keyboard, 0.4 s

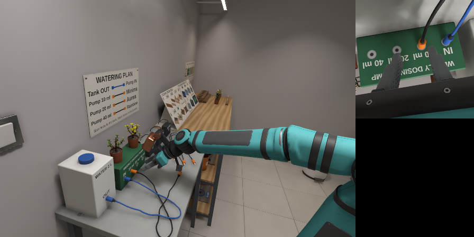R -113 491 686, -76 64 11, -14 0 -99, 42. Camera 1420, 2 35 94, 100 -6 0

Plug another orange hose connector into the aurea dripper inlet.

> d61 r1 w41 q22 l2 z6
